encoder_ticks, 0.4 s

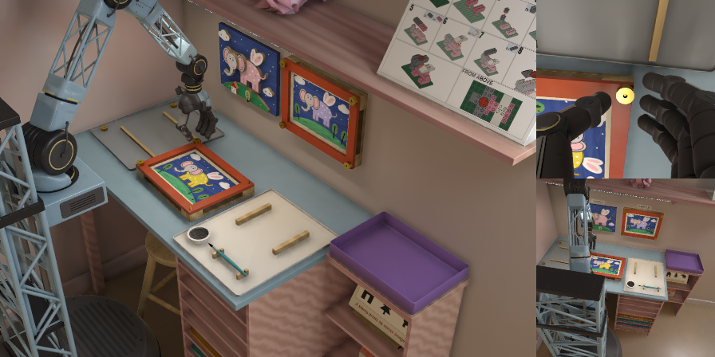R joints -16 35 -5 110 5 35 8, 665 130 86, 0 -1 -100, 100 0 0, 35, tips 0 -30 176, 30 28 178, 0 28 178, -30 28 178. Torso joints 475. Base. Camera -567 -1776 1482, 52 63 -58, 77 -64 0
1861,2448,1988,3304,2102,2444,2139,35,0,-30,176,30,28,178,0,28,178,-30,28,178,475,0,0,2048

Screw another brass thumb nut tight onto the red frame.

1977,2450,2133,3304,1961,2447,1712,35,0,-30,176,30,28,178,0,28,178,-30,29,178,475,0,0,2048
